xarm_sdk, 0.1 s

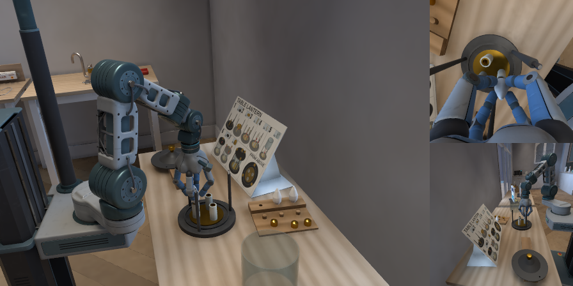R 363 54 122, 0 1 -100, -96 30 0, 29, tips 0 -24 157, 24 0 157, 0 24 157, -23 0 158. Base. Camera 307 -974 785, 12 90 -43, 99 -15 -5
arm.set_servo_cartesian([362.9, 53.9, 122.0, 180.0, 0.3, -107.2])
arm.set_gripper_position(152)
arm.move_thumb(0.0, -23.7, 157.2)
arm.move_index(24.2, 0.0, 157.1)
arm.move_middle(0.0, 24.0, 157.3)
arm.move_ring(-23.5, 0.0, 157.6)
base.move(0.0, 0.0, 0.0)

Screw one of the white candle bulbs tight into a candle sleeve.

arm.set_servo_cartesian([362.7, 53.9, 121.9, 180.0, 0.3, -107.3])
arm.set_gripper_position(61)
arm.move_thumb(0.0, -19.8, 155.6)
arm.move_index(17.5, 0.0, 154.4)
arm.move_middle(0.0, 17.2, 154.8)
arm.move_ring(-15.0, 0.0, 154.0)
